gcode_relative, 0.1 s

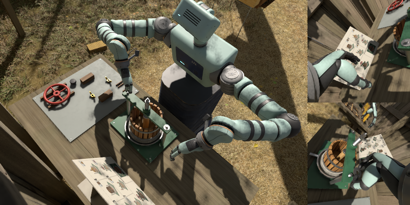R 495 -69 228, 0 0 -100, 45 89 0, 14, tips 14 20 91, 14 56 92, 5 37 55. L 543 315 259, 0 0 -100, -91 42 0, 66, tips 13 0 105, 17 -79 106, 4 -79 105. Base. Camera 871 415 1042, -43 -36 -83, -73 68 8

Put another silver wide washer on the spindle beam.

T1 G91 G1 X0.0 Y0.0 Z-6.0 A0.0 B0.0 C0.0 S0.0
